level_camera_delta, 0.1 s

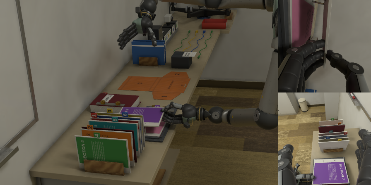R -41 545 1900, -24 48 -85, -96 1 27, 126, tips 0 -75 145, 23 74 147, 0 74 147, -23 74 147. L 60 876 1899, -96 1 27, -4 -99 -13, 0, tips 0 10 144, 23 -7 146, 0 -7 146, -23 -6 146. Base. Camera 956, -2 38 93, 100 6 0

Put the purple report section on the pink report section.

R500500500i500500500m500500500r500500500 L500502500498501497501t500475485i500513494m500513494r500514493 B500500500
